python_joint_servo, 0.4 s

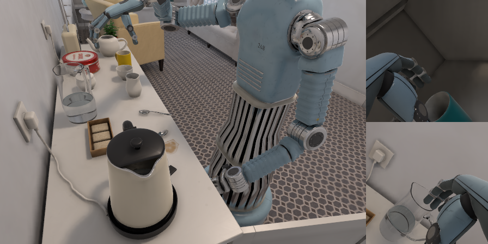R joints 59 56 -21 118 48 -98 49, 570 -181 663, 0 0 -100, 100 0 0, 108, tips 16 23 126, 25 155 127, 7 155 127, -11 156 122, -28 156 103. L joints -4 14 -7 77 77 -22 -74, 443 165 146, 17 -7 -98, -89 42 -18, 108, tips 16 -27 128, 25 -152 129, 6 -153 127, -11 -153 122, -28 -154 104. Torso joints 384. Camera 657 616 902, -33 -73 -60, -92 38 4
right.servo_j([1.025, 0.982, -0.360, 2.066, 0.831, -1.706, 0.859])
right.gripper.move(0.108)
right.move_thumb(0.016, 0.023, 0.126)
right.move_index(0.025, 0.155, 0.127)
right.move_middle(0.007, 0.155, 0.127)
right.move_ring(-0.011, 0.156, 0.122)
right.move_little(-0.028, 0.156, 0.103)
left.servo_j([-0.075, 0.243, -0.120, 1.353, 1.337, -0.378, -1.287])
left.gripper.move(0.108)
left.move_thumb(0.016, -0.027, 0.128)
left.move_index(0.025, -0.152, 0.129)
left.move_middle(0.006, -0.153, 0.127)
left.move_ring(-0.011, -0.153, 0.122)
left.move_little(-0.028, -0.154, 0.104)
torso.move(0.384)

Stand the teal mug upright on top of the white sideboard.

left.servo_j([0.044, 0.210, -0.088, 1.192, 1.528, -0.375, -1.500])
left.move_thumb(0.016, -0.027, 0.127)
left.move_index(0.025, -0.151, 0.127)
left.move_middle(0.006, -0.151, 0.127)
left.move_little(-0.028, -0.154, 0.105)
